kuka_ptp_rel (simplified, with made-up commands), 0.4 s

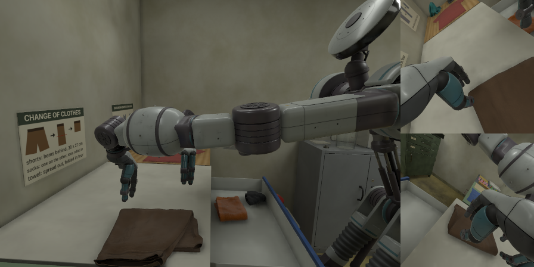R joints 75 21 -47 87 86 -79 -46, 713 75 987, -2 18 -98, -9 98 18, 40, tips 21 28 153, 30 88 155, 6 88 154. L joints 102 17 -83 37 -76 74 113, 930 127 934, -2 21 -98, -12 97 21, 40, tips 21 -28 153, 30 -88 155, 6 -89 154. Torso joints 489. Base. Camera 627 879 1291, 6 -99 -16, -100 -6 2

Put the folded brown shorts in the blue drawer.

R: PTP_REL {A1 -2.69, A2 -0.65, A3 0.73, A4 -1.63, A5 0.35, A6 2.76, A7 -3.79}
R: GRIP(44.4)
R: SET_thumb({thumb_x -0.4, thumb_y -3.6, thumb_z 0.4})
R: SET_index({index_x 0.0, index_y 2.2, index_z 0.2})
R: SET_middle({middle_x 0.0, middle_y 2.6, middle_z 0.1})
L: PTP_REL {A1 -0.17, A2 -0.62, A3 -1.13, A4 0.63, A5 -1.13, A6 -0.20, A7 1.08}
L: GRIP(45.5)
L: SET_thumb({thumb_x -0.2, thumb_y 3.0, thumb_z 0.0})
L: SET_index({index_x 0.0, index_y -2.9, index_z 0.0})
L: SET_middle({middle_x 0.0, middle_y -1.9, middle_z 0.0})
